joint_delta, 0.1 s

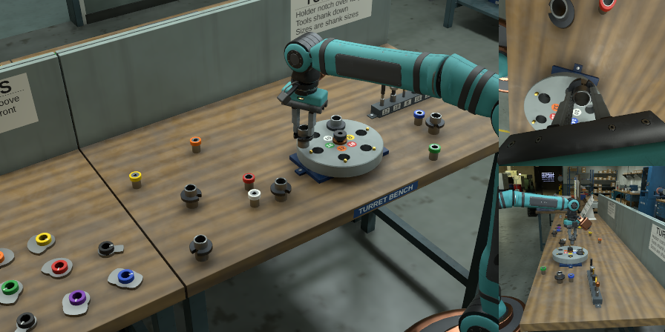R joints -22 -1 98 0 82 79, 606 222 124, 1 1 -100, 84 55 1, 31. Base. Camera -675 1038 1102, 72 -37 -59, -47 -88 -3

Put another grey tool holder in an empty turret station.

R524477531494492523469 B500500500
